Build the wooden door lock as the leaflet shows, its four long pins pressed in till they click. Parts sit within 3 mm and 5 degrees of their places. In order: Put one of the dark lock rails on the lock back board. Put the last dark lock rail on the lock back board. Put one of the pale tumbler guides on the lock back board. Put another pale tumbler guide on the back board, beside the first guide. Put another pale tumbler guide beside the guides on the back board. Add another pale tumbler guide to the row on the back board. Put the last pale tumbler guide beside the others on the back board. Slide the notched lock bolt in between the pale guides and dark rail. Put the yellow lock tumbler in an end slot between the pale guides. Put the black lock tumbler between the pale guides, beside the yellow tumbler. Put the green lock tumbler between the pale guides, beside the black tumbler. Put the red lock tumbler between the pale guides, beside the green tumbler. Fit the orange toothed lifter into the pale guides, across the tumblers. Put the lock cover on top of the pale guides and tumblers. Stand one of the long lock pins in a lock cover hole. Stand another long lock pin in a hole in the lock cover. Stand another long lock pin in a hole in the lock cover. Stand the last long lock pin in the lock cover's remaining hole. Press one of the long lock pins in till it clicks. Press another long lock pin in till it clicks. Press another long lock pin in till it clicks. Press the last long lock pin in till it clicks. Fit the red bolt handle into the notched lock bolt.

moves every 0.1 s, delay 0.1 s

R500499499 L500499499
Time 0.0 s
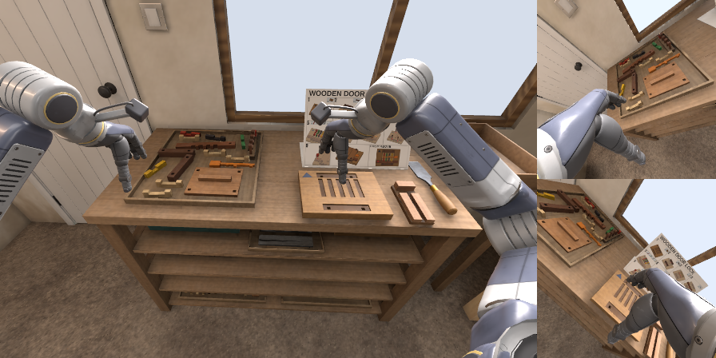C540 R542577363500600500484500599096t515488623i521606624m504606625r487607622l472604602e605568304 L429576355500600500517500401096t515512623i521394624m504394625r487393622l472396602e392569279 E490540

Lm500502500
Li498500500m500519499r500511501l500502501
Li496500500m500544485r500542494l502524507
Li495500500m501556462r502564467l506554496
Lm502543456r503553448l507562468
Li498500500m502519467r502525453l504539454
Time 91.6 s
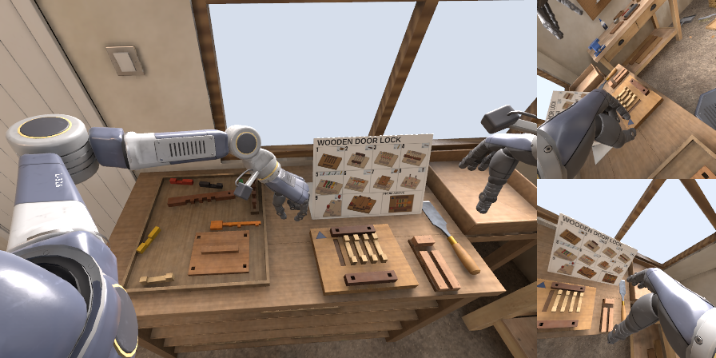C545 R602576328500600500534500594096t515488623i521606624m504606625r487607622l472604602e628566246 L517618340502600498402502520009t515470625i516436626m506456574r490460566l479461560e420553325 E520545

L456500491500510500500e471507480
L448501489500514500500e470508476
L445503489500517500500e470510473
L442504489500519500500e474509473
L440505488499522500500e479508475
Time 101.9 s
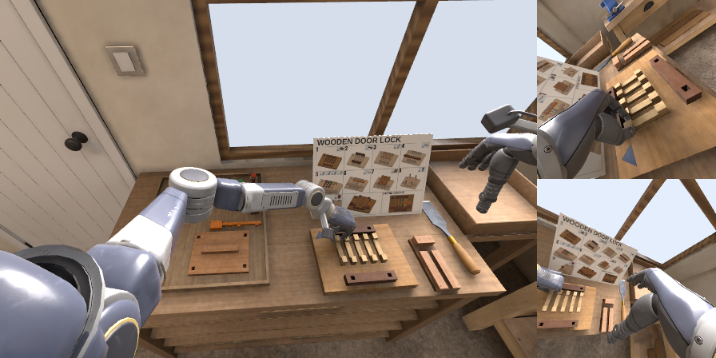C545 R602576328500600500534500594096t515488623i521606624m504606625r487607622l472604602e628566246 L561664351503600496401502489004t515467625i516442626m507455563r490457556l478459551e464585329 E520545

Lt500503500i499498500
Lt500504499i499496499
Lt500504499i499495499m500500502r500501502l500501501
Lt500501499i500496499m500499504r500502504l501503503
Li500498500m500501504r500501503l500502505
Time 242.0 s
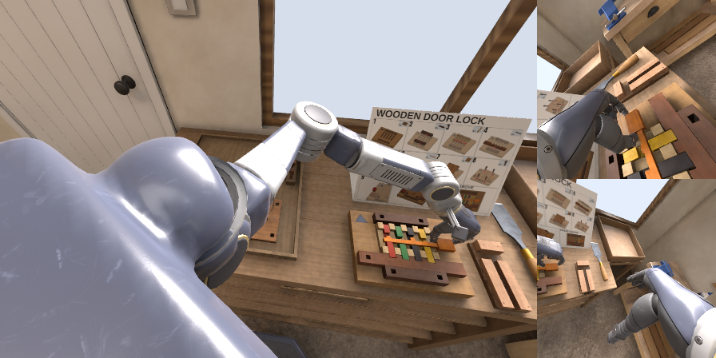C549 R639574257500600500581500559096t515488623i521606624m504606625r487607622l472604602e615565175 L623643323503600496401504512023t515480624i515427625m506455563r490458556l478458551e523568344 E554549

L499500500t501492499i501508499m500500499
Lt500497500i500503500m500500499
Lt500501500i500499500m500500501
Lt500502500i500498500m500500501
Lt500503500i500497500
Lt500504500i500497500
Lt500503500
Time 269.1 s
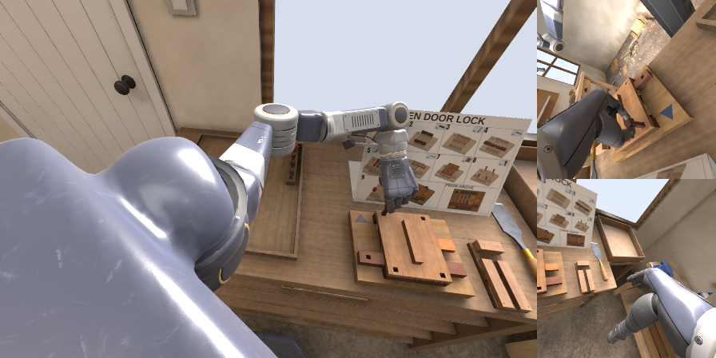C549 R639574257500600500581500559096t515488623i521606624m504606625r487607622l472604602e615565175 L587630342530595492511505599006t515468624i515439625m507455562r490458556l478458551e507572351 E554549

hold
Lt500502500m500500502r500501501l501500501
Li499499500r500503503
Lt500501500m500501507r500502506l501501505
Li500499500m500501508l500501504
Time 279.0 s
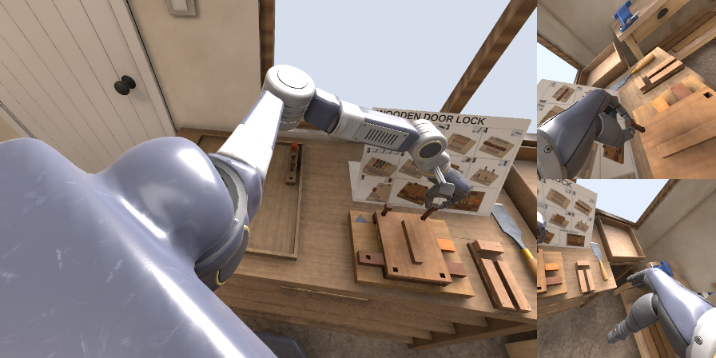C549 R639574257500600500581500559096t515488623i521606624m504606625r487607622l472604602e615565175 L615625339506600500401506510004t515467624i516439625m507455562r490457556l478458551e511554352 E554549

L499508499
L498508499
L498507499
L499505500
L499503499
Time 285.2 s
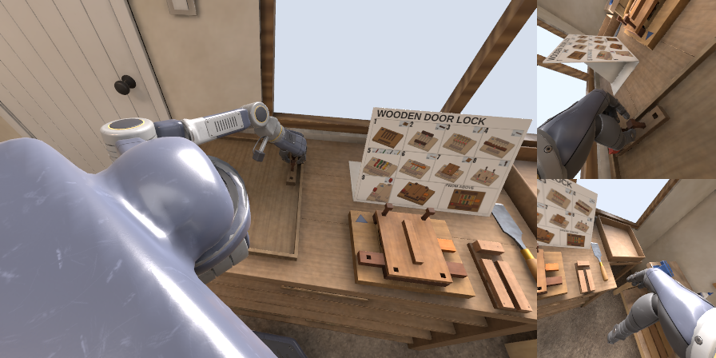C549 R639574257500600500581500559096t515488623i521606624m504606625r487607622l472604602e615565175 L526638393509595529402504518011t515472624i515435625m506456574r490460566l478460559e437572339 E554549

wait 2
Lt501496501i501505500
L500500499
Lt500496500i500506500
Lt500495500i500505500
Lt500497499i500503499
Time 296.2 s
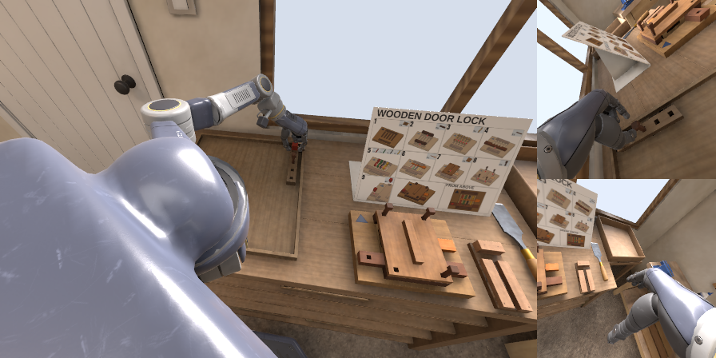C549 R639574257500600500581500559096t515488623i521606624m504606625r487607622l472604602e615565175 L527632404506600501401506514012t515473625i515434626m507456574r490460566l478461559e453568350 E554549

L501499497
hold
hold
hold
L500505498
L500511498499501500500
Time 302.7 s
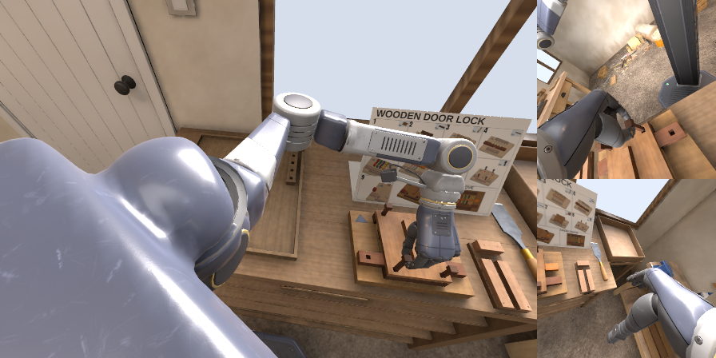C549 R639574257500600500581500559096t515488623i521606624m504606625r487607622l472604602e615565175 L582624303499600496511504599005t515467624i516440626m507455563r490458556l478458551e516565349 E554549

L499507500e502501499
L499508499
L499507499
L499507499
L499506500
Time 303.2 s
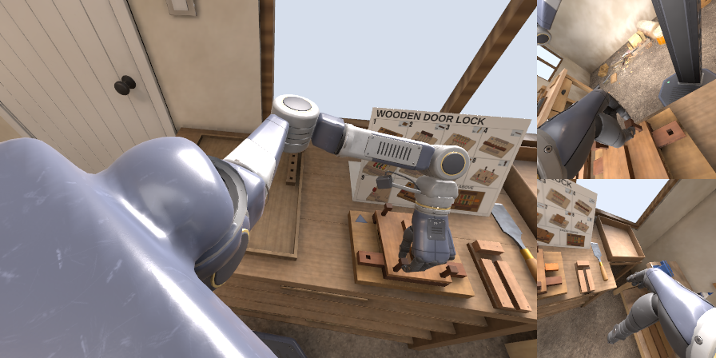C549 R639574257500600500581500559096t515488623i521606624m504606625r487607622l472604602e615565175 L582628303500600496509504599005t515467624i516440626m507455563r490458556l478458551e515567349 E554549

hold
hold
hold
L499500499t501495499i501505498
L499501499t501500500i500501500
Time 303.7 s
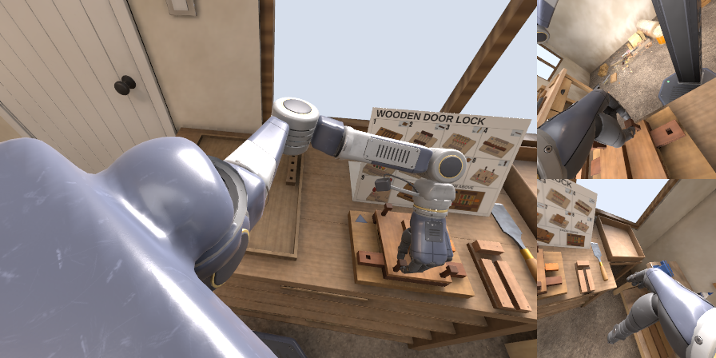C549 R639574257500600500581500559096t515488623i521606624m504606625r487607622l472604602e615565175 L582630303500600496509504599005t515467624i516440626m507455563r490458556l478458551e515568349 E554549

Lt500502500i500498500
Lt500503500i500497500
Lt500504500i500496500
hold
Lt500501500i499497500m500502503r500500503l500502503
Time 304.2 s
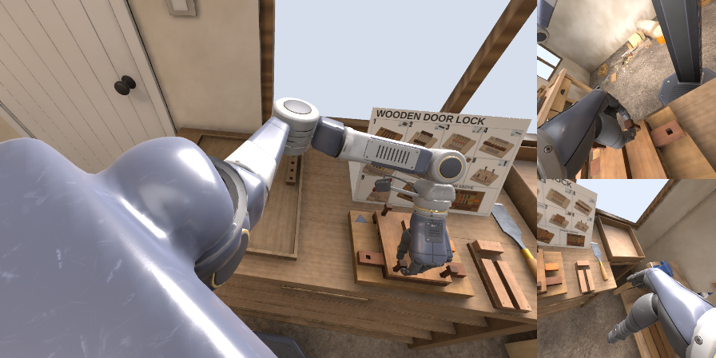C549 R639574257500600500581500559096t515488623i521606624m504606625r487607622l472604602e615565175 L582630302500600496509504599011t515471624i516436626m507455563r490458556l478458551e515568349 E554549

Lm500502505r500501503l500501503
Lm499501507r500502507l501502506
L499498500l501501503
L499496500
L498492500m500500502r500500502l500500502
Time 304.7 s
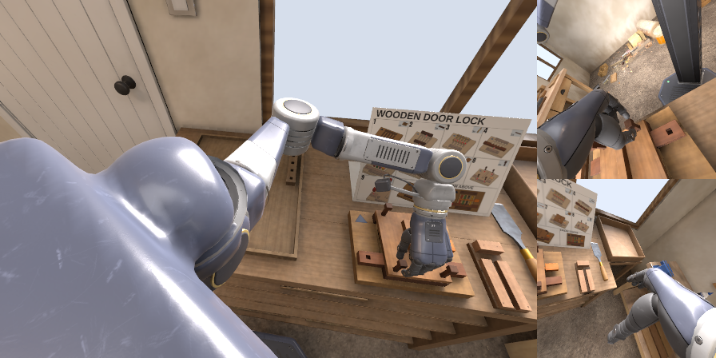C549 R639574257500600500581500559096t515488623i521606624m504606625r487607622l472604602e615565175 L582630303500600496509504599011t515472624i515434626m506457570r490460563l479460556e515568349 E554549

L498490500m500500502r500500502
L499487500m500500502
L499486500m500500502r500500502l500500502
L499490499m500500502
Lm500500502
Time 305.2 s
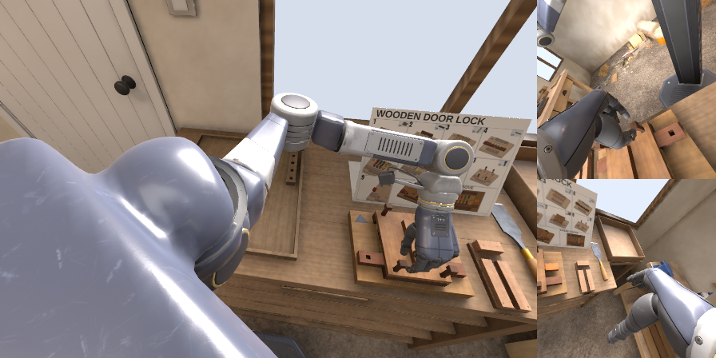C549 R639574257500600500581500559096t515488623i521606624m504606625r487607622l472604602e615565175 L582624303500600496509504599011t515472624i515434626m506457572r490460565l478460558e515566349 E554549

Lm500499502l501501501
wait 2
Lt515494500i500489501m500500505r500500501
Lt539477492i500464497m498489532r499500517l500501504
Lt550458477i504441485m496446551r496473548l496492529
Lt537445461i510438473m495401529r490421547l487460544
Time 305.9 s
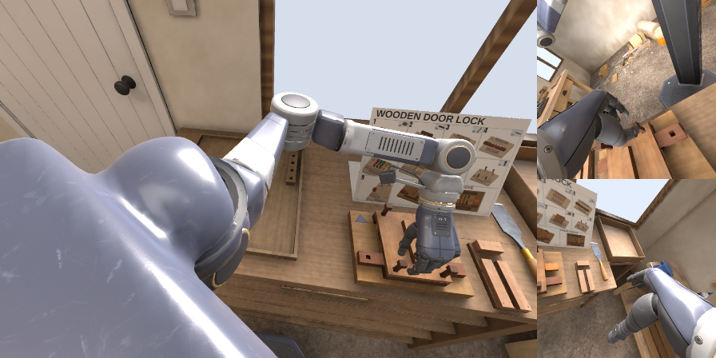C549 R639574257500600500581500559096t515488623i521606624m504606625r487607622l472604602e615565175 L582624302500600496509504599012t531466624i515421627m506457583r490461569l479462561e515565349 E554549

Lt504443455i509458475m500402496r493401517l479424526
Lt489461469i508480484m502439476r496423488l483424498
Lt491482485i504497497m503488492l493458487
Lt496498499i499507507m501507506r500490492l499486489
Lt498514510i492537525m499547521r501517511l501504503
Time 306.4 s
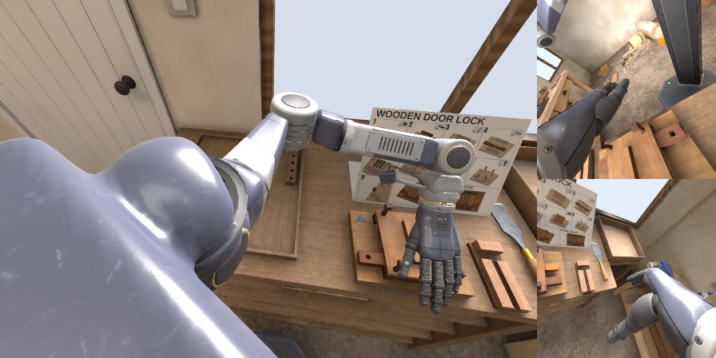C549 R639574257500600500581500559096t515488623i521606624m504606625r487607622l472604602e615565175 L582624302500600496509504599028t559398575i526359599m504350606r483361604l459383591e515565349 E554549

Lt489529514i490569527m500588500r504571514l507538514
Lt478541509i495578517m502590468r507597481l515573496
Lt467545496i499559502m503559452r506577454l516571469
Lt476531493i501528497r504533451l506542460
Lt484519494i500507498l504511473
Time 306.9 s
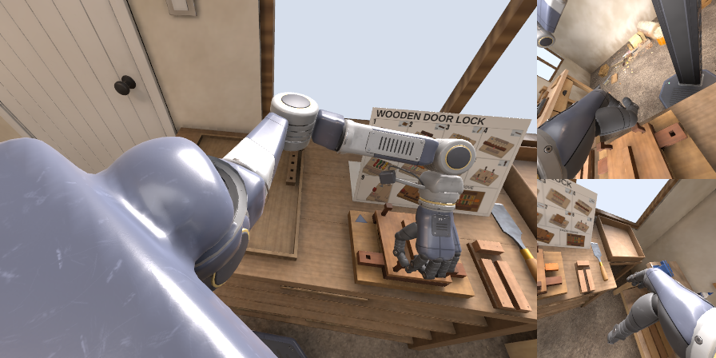C549 R639574257500600500581500559096t515488623i521606624m504606625r487607622l472604602e615565175 L582624302500600496509504599000t538436587i517440628m506453591r489455592l472451590e515565349 E554549

Lt494507499i500501500m500501494l504500491
Lt497503499i500504499m500500496r500500497l502500495
L499498501496501500500l501499496e502502499
L499496502492501501500i500503499e500505499
L500495502487502501500e502511497
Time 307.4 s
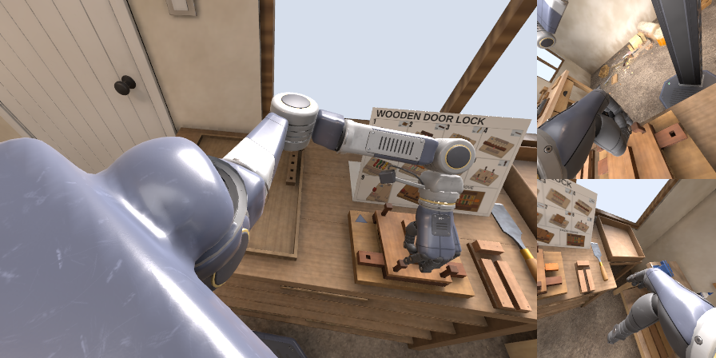C549 R639574257500600500581500559096t515488623i521606624m504606625r487607622l472604602e615565175 L582623303500600494510506599000t522456581i517450625m506457575r490460566l478462561e515566349 E554549

L501496502484503502500
L502498502485502502500
L502501502489501501500
L501503501494501501500
L499504499
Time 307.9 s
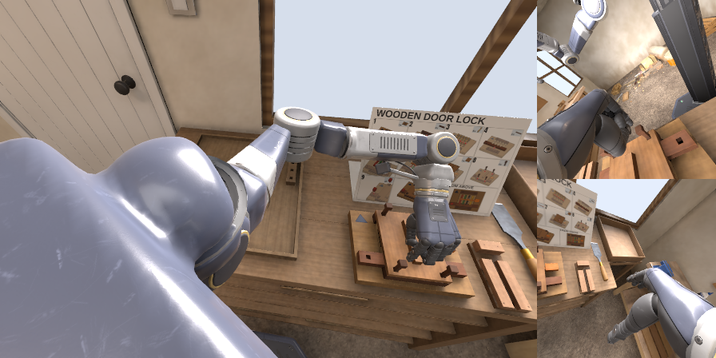C549 R639574257500600500581500559096t515488623i521606624m504606625r487607622l472604602e615565175 L583622303496595470512531594000t521456581i517452625m506457575r490460566l477461559e517572347 E554549

L499503499
L498503500
hold
hold
L499500500
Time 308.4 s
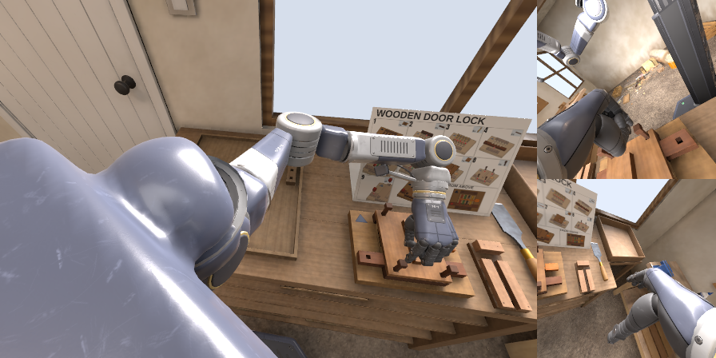C549 R639574257500600500581500559096t515488623i521606624m504606625r487607622l472604602e615565175 L583624303495595468513532594000t521456581i517452625m506457575r490460566l477461559e517574346 E554549

hold
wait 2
L498504500
L498508500
L498511500
L499512500
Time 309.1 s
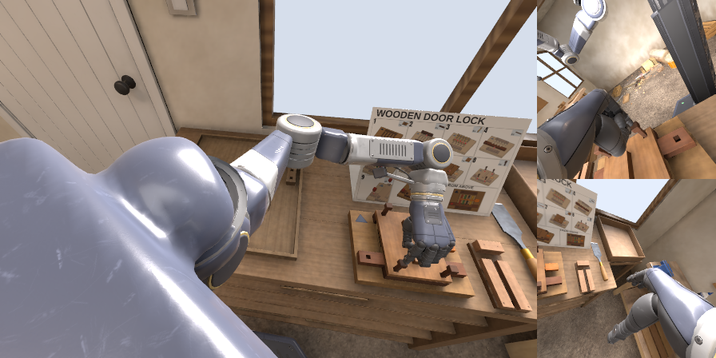C549 R639574257500600500581500559096t515488623i521606624m504606625r487607622l472604602e615565175 L583626303495595468513532594000t521456581i517452625m506457575r490460566l477461559e517575346 E554549

L499513500e503503497
L499514500
L499515500
L499517500
L499517500
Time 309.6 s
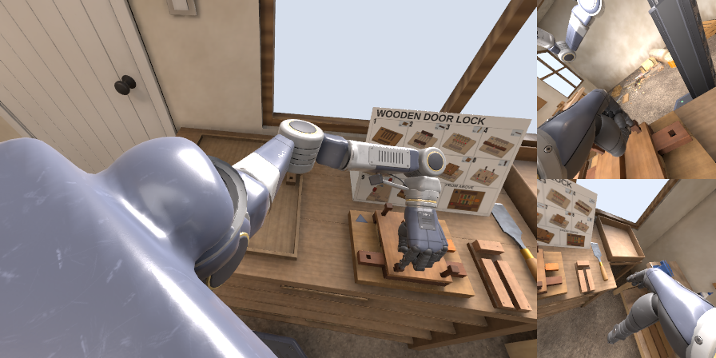C549 R639574257500600500581500558096t515488623i521606624m504606625r487607622l472604602e615565175 L583632303495594468513533594000t521456581i517451625m506457575r490460566l477461559e519577345 E554549

L499519500
L499516500
L499517501i500501500
L499518500
hold
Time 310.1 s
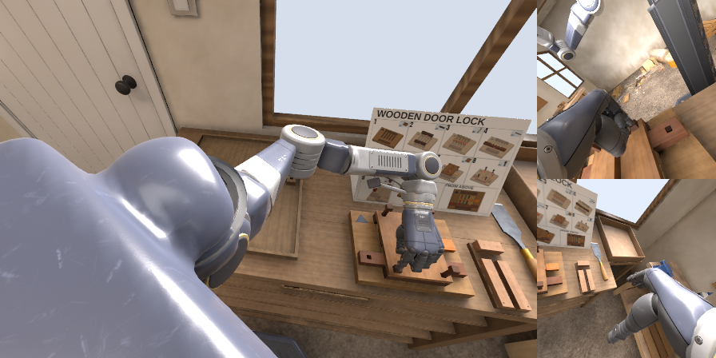C549 R640574257500600500581500559096t515488623i521606624m504606625r487607622l472604602e616565176 L584635304496594466513534593000t521456581i517451625m506457575r490460566l477461559e520580344 E554549

Li500503499
hold
L499516500
L498509500
L499499500502498500500i501503499e497496504
L504485499502493500500e493490508
L511471498501488499500i500501500e489486510
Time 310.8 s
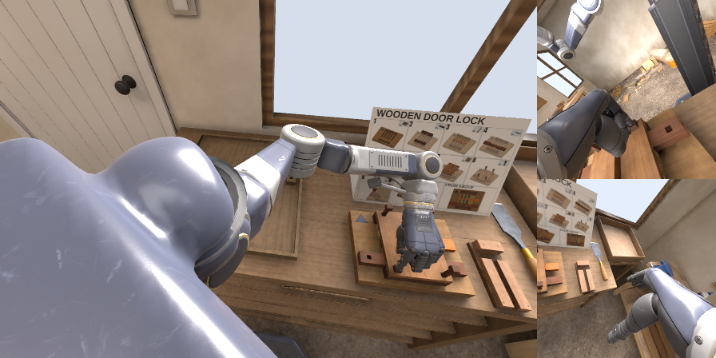C549 R640574257500600500581500559096t515488623i521606624m504606625r487607622l472604602e615565176 L583635304495594467512533594000t521456581i517452624m506457575r490460566l477461559e519579344 E554549

L523467496500481499500i500499500
L536473494500475499500
L543484493500475500500i500498501
L542492493500479500500
L534498495500485499500e514497493
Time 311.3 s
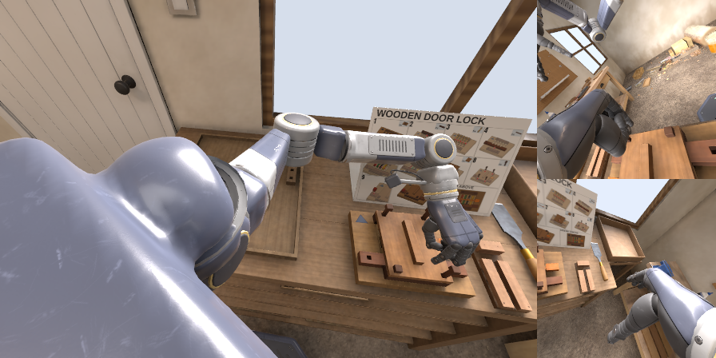C549 R639574257500600500581500558096t515488623i521606624m504606625r487607622l472604602e615565175 L599622301507595469478532592000t521456581i518453624m506457575r490460566l477461559e518574346 E554549

L523501496500491499500
L510503498
L502505499
L499504500
L498503500
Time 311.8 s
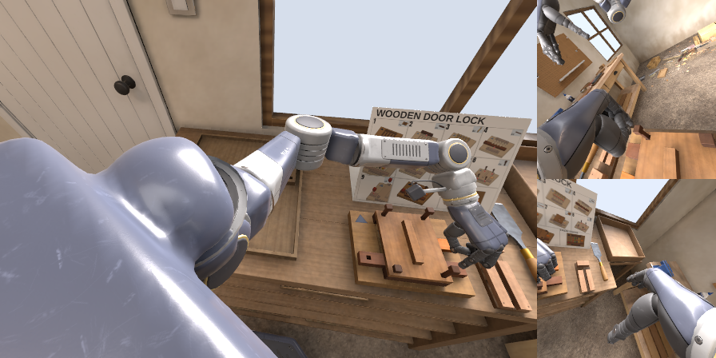C549 R639574257500600500581500559096t515488623i521606624m504606625r487607622l472604602e615565175 L610623300512595470464532588000t521456581i518452625m506457575r490460566l477461559e522574343 E554549

hold
hold
hold
L500504500
L501509500
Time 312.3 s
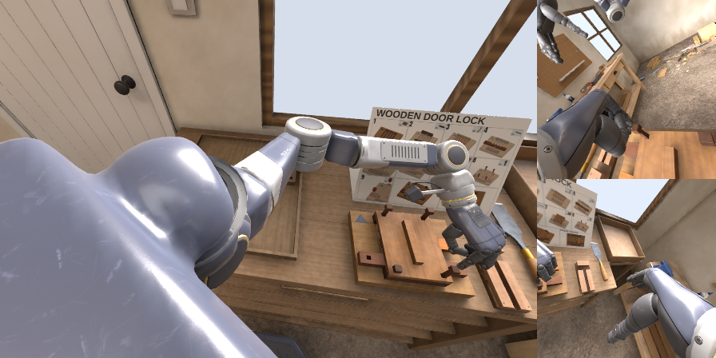C549 R639574257500600500581500559096t515488623i521606624m504606625r487607622l472604602e615565175 L610624300512595470464532588000t521456581i518452625m506457575r490460566l477461559e522575343 E554549

L500512500
L499512500
L497513500
L496516500
L497516501i500502499
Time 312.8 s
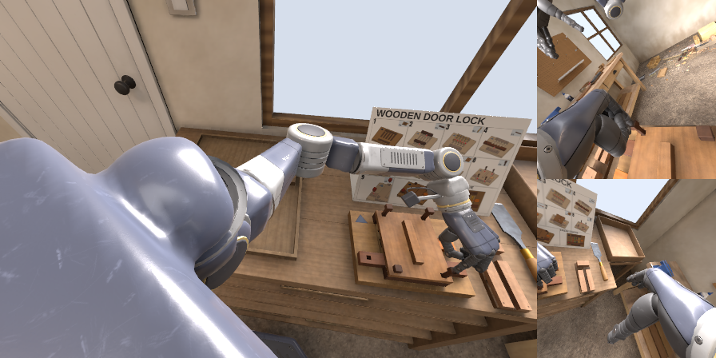C549 R639574257500600500581500559096t515488623i521606624m504606625r487607622l472604602e615565175 L611629300512594469465533587000t521456581i517451625m506457575r490460566l477461559e523578341 E554549

L497519501
L497520501e502505496
L498520501i500505498
L498518501
L497518501i500505499
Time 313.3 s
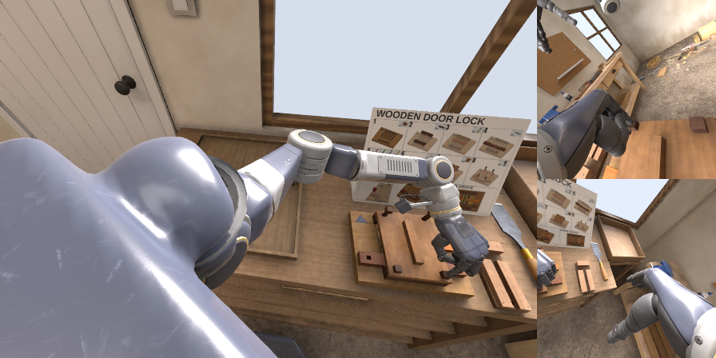C549 R639574257500600500581500559096t515488623i521606624m504606625r487607622l472604602e615565176 L611635300513594469465534587000t521456581i517450625m506457575r490460566l477461559e523581340 E554549

L497519501i501506498
hold
hold
L498518500503500502500i501508497
hold
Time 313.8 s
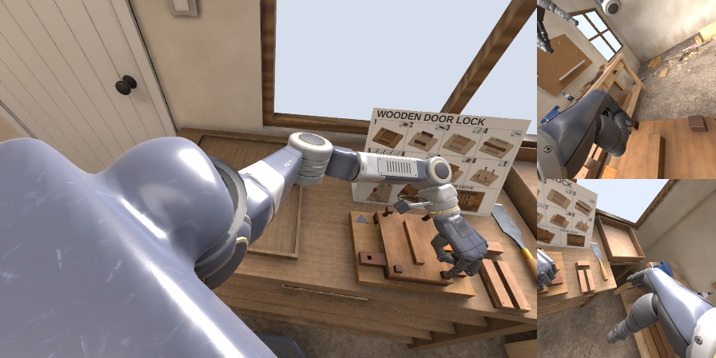C549 R640574257500600500581500559096t515488623i521606624m504606625r487607622l472604602e616565176 L611635300514594467465535587000t521456581i517449625m506457575r490460566l477461559e524582340 E554549

Li501508497
L498517501i501508497
L498510501i501509497
L497501502
L498487506502497501500i501508497
L499473512501493500500i501508497e488484514
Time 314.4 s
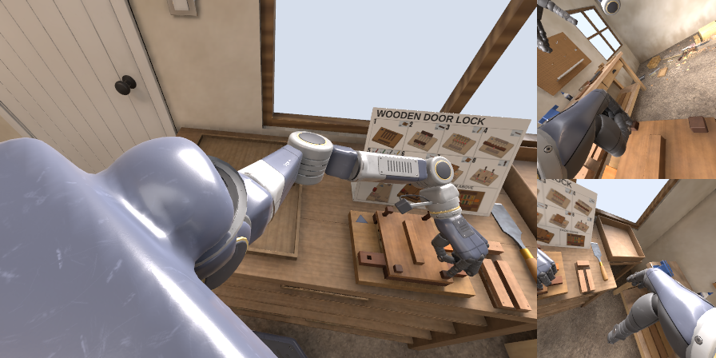C549 R640574257500600500581500559096t515488623i521606624m504606625r487607622l472604602e615565176 L610635300512594469464533587000t521456581i517451625m506457575r490460566l477461559e523581340 E554549

L500468525501487500500i500501500
L501473539501482500500i499496501
L503483549500479499500
L505492554500478500500i499496501e482495509
L505497551500480500500e487496506
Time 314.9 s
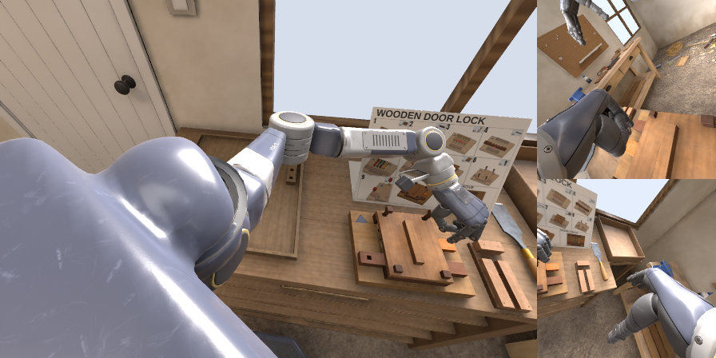C549 R639574257500600500581500559096t515488623i521606624m504606625r487607622l472604602e615565175 L612622317520595475442532575000t521456581i518454624m506457575r490460566l477461559e513574348 E554549

L504499544500484500500i500499501e493498503
L503500533500490500500e498499500
L502500523500494499500e503500499
L501502511
L499505503
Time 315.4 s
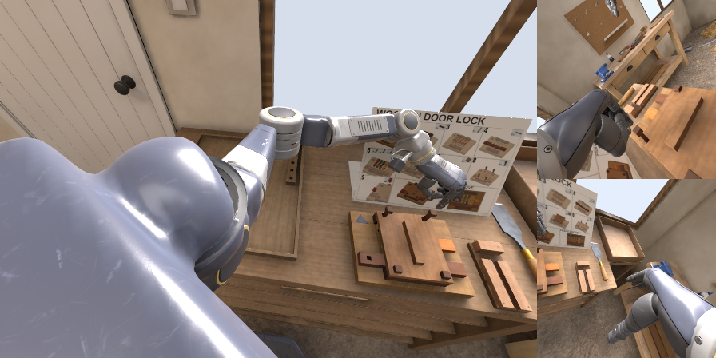C549 R639574257500600500581500559096t515488623i521606624m504606625r487607622l472604602e615565175 L615622338526595480425533558000t521456581i517452625m506457575r490460566l477461559e509573350 E554549

L499505499
L499503499
hold
hold
hold
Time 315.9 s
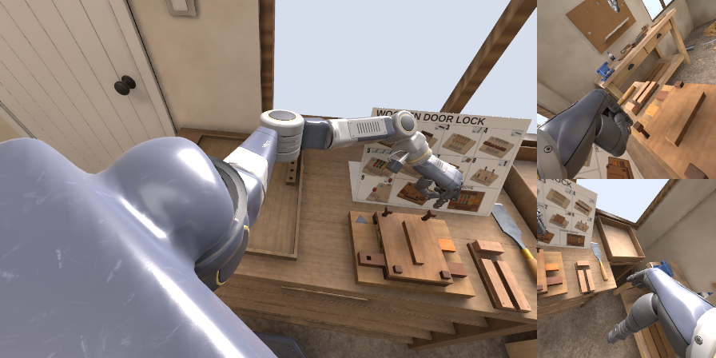C549 R639574257500600500581500559096t515488623i521606624m504606625r487607622l472604602e615565175 L615624339526594480425533557000t521456581i517452625m506457575r490460566l477461559e510574349 E554549

L498504497
L498508495
L498511496
L498512499
L498513500
L498516501
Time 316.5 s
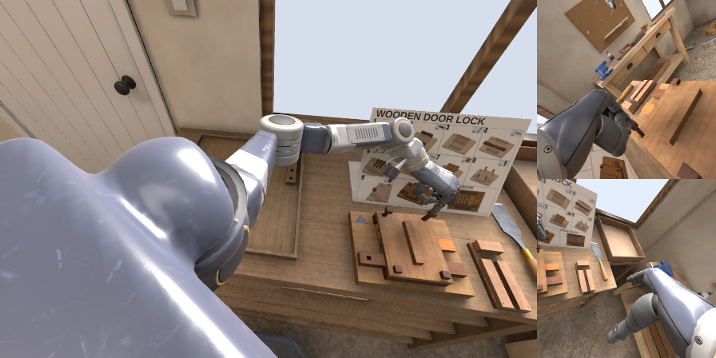C549 R639574257500600500581500559096t515488623i521606624m504606625r487607622l472604602e615565175 L615628338527594480425533557000t521456581i517452625m506457575r490460566l477461559e509577349 E554549

L499517502
L498521502i500501500
L499526502
L499531502i500502499
L499535502i500501500e506508495
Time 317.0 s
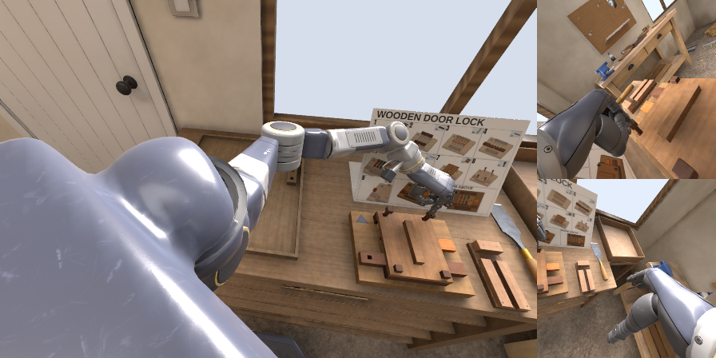C549 R640574257500600500581500559096t515488623i521606624m504606625r487607622l472604602e616565176 L616630340529593479426536557000t521456581i517451625m506457575r490460566l477461559e512580348 E554549

L500531500e505508495
L498518500i500501500
Li499499500
Li499499500
hold
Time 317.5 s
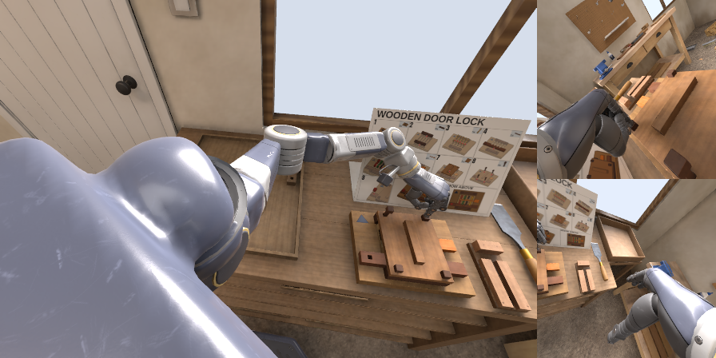C549 R640574257500600500581500559096t515488623i521606624m504606625r487607622l472604602e616565176 L616635340528594479425535557000t521456581i517452624m506457575r490460566l477461559e513581347 E554549

L499517500i500502499
L499511500i500501500
L498501500
L494486500
L488471501501500501500i500501500
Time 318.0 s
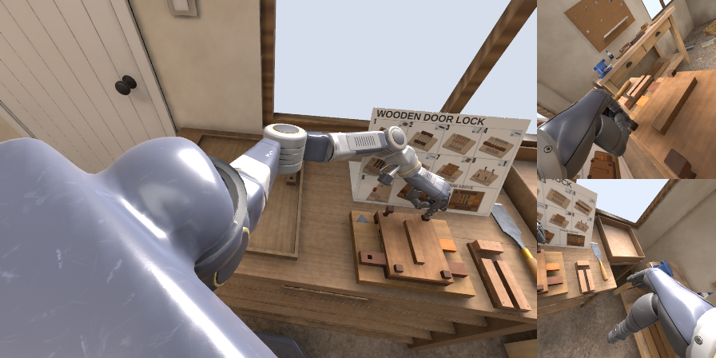C549 R640574257500600500581500558096t515488623i521606624m504606625r487607622l472604602e615565176 L615635340527594480425533557000t521456581i517452625m506457575r490460566l477461559e512581347 E554549

L473466502e470482516
L458473503i500499500e459486516
L453483504e455493511
L456492505e459498506
L465499504i500498501e470500503
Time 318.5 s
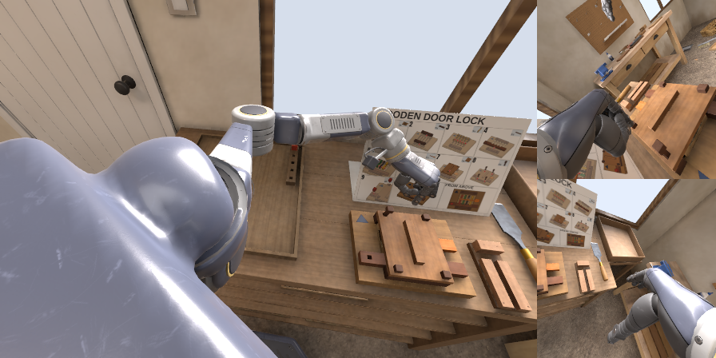C549 R639574257500600500581500559096t515488623i521606624m504606625r487607622l472604602e615565175 L599622341526595481425532557000t521456581i518454624m506457575r490460566l477461559e493574354 E554549

L476502502i500498501
L488503500
L496505499
L499504499
hold
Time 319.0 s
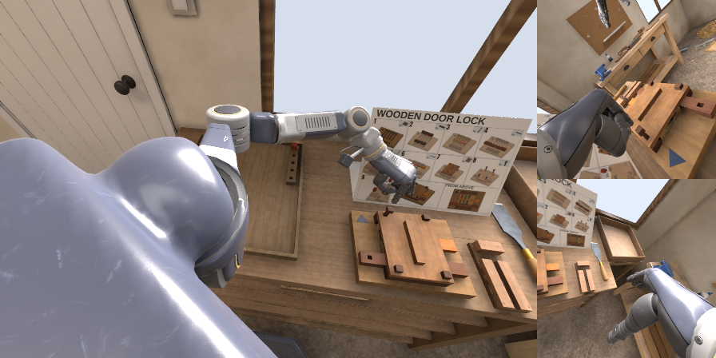C549 R639574257500600500581500559096t515488623i521606624m504606625r487607622l472604602e615565175 L588623342526595481425532557000t521456581i518452625m506457575r490460566l477461559e482575355 E554549

L499501499
L499501499
hold
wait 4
L500500499
hold
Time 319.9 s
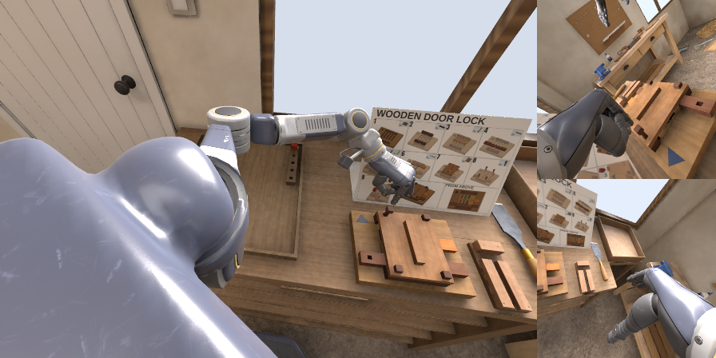C549 R639574257500600500581500559096t515488623i521606624m504606625r487607622l472604602e615565175 L588624342526595480425532557000t521456581i518452625m506457575r490460566l477461559e482575355 E554549

hold
hold
L500503500
L500508500
L500511499
L500512500
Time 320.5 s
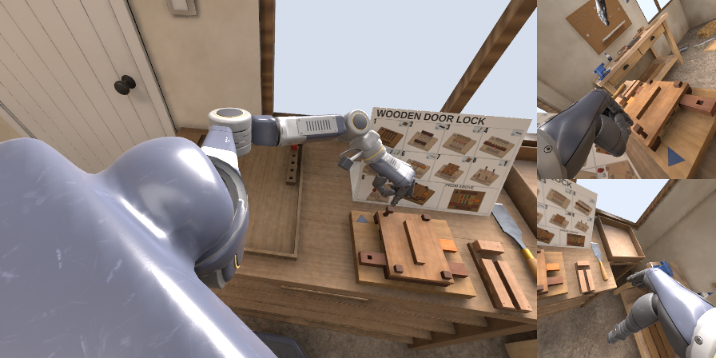C549 R639574257500600500581500559096t515488623i521606624m504606625r487607622l472604602e615565175 L588626342526595480425532557000t521456581i518452625m506457575r490460566l477461559e483577354 E554549

L499512500
L499512500
L499514501e504505498
L500518501i499499500e505505498
L500519501
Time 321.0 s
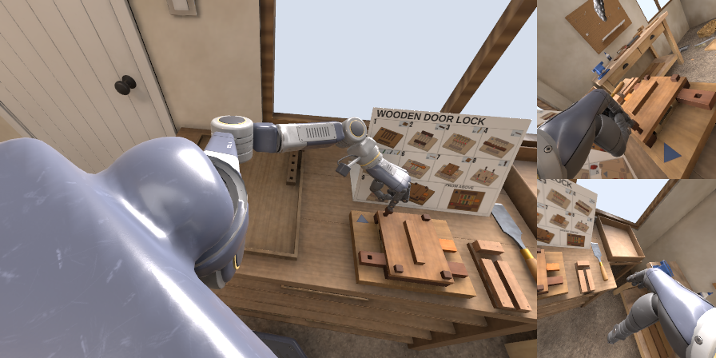C549 R639574257500600500581500559096t515488623i521606624m504606625r487607622l472604602e615565176 L589631343526594480425533557000t521456581i518452625m506457575r490460566l477461559e484580354 E554549

L500519500
L499522500i500499500
L500518500
L499516500i499496501
hold
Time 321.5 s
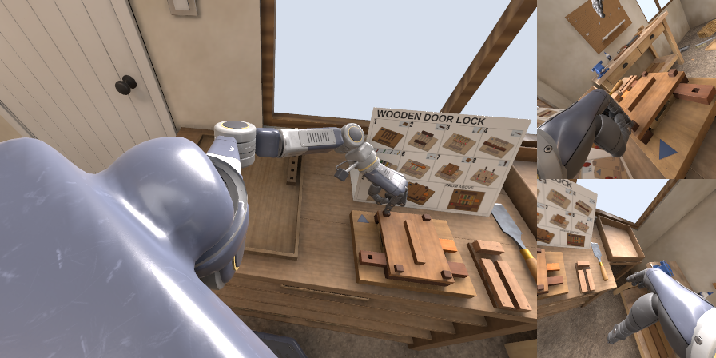C549 R640574257500600500581500559096t515488623i521606624m504606625r487607622l472604602e616565176 L589635344527594479425534557000t521457581i518455623m506457575r490460566l477461559e485583353 E554549

L499516500
Li499498501
L499515500
L499507500i499497501
L499499500i499496501
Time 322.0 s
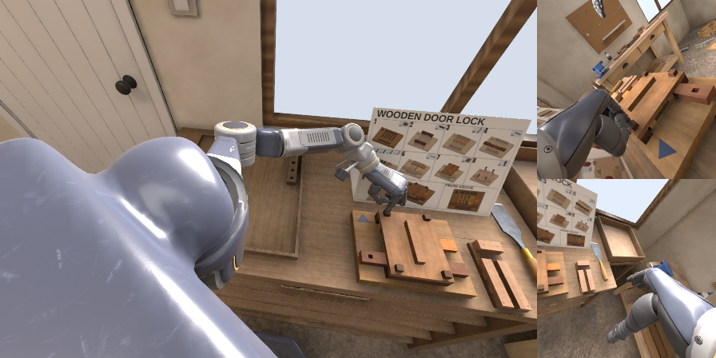C549 R640574257500600500581500559096t515488623i521606624m504606625r487607622l472604602e616565176 L590635344527594479425534557000t521456581i517453624m506457575r490460566l477461559e486583353 E554549

L499489499
L499482499i499498500e497487504
L498485498i500501500
L498493498i501504499
hold
